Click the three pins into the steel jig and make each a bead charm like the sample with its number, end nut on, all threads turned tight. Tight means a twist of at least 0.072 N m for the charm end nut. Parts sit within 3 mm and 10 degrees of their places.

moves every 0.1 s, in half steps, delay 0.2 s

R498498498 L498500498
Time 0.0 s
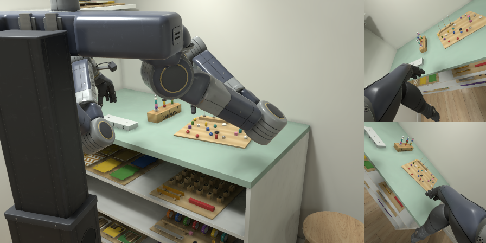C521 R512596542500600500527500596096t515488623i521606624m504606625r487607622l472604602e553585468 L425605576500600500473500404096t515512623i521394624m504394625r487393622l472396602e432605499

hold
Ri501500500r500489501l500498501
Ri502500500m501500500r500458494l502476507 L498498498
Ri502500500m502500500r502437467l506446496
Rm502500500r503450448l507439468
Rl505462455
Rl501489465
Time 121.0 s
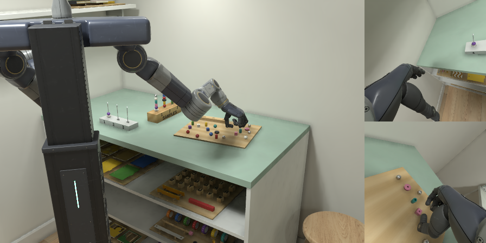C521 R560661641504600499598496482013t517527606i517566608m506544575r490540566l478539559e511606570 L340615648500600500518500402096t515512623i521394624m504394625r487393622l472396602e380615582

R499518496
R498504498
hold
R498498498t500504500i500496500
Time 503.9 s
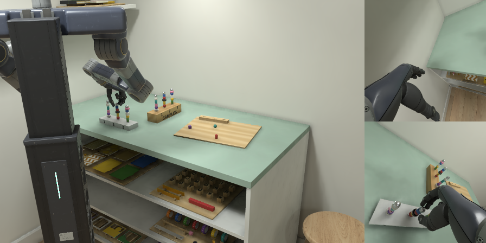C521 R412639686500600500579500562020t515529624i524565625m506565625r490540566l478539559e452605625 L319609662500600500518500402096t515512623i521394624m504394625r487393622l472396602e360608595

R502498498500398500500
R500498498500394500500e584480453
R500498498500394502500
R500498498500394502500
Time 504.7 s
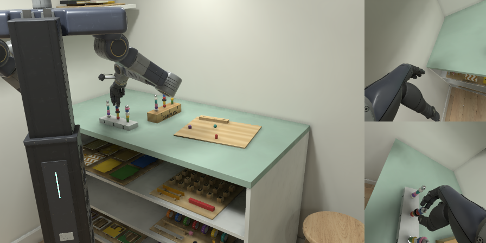C521 R412640686501600500444501583021t515529624i524565625m506565625r490540566l478539559e483595612 L319608662500600500518500402096t515512623i521394624m504394625r487393622l472396602e360609595

R498496502498418500500
R496496501500416502500
R496496501500408502500
R498498500500400502500
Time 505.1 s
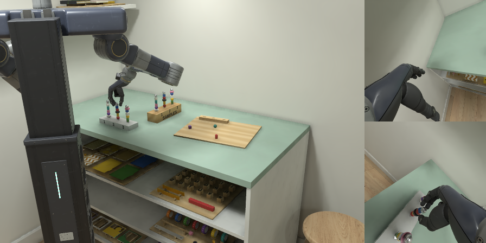C521 R413640686501600500406501535021t515529624i524565625m506565625r490540566l478539559e486586618 L319608662500600500518500402096t515512623i521394624m504394625r487393622l472396602e360609595

R496498501500396500500e429464581
R496498499500394500500
R498496498500392500500
R498498498500394500500t500504500i500495500m500496500e393458566
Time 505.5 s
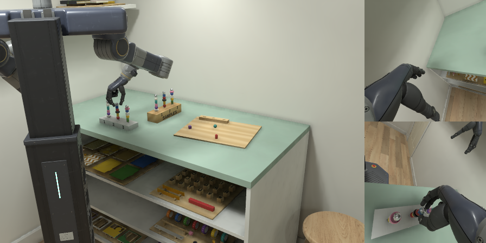C521 R412640687501600500408501460021t515529624i524565625m506565625r490540566l478539559e475581633 L319608662500600500518500402096t515512623i521394624m504394625r487393622l472396602e360609595

R498498498500394498500
R497498496502400498500i500495500m500496500
R497498496502414498500t500503500i500494500m500496500
R502498498500438498500t500503500i500495500m500496500
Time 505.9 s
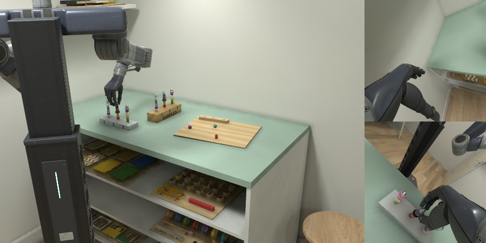C521 R412639687499600500466500406014t515532624i524561625m506562625r490540566l478539559e453573647 L319608662500600500518500402096t515512623i521394624m504394625r487393622l472396602e360608595

R502498498500468498500t500503500i500498499m500496500
Rt500499500i500500499m500496500
Rm500496500
Rt501504499i499497499m500500499
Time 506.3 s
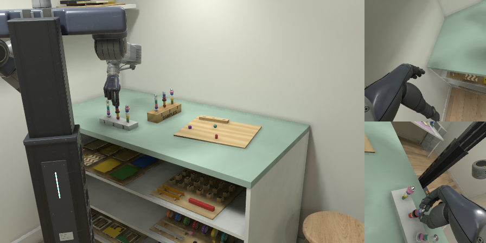C521 R411639687500600500504500400009t515533624i524558626m506558625r490540566l478539559e441570650 L319608662500600500518500402096t515512623i521394624m504394625r487393622l472396602e360608595

Rt501510497i499495499m500499498r500501498l500501498
R499500496502506500500t501507498i499497499m500500499r500500497l501500497
R499500496502530500500t501507498i499496499m500498499r500500497l501501497e516502500
R499500496500558500500r500500497l501501498
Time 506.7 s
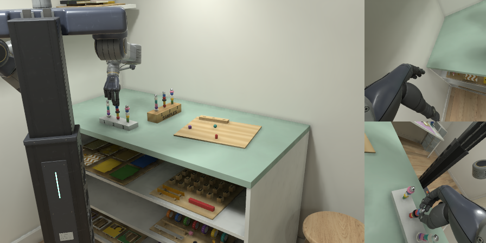C521 R412639687500600500503500400008t515534624i524557625m506557624r490540565l478539558e441570650 L319608662500600500518500402096t515512623i521394624m504394625r487393622l472396602e360608595

R502500498500582500500t501507498i499495499m500497499r500500497l500500498
R502500498502598502500t501508498r500500497l500500498e592528468
R502500498502604502500t502509498m500496499r500500497l500500498
R502500498500606502500t502510497i499494498r500501497l500501498e599536443
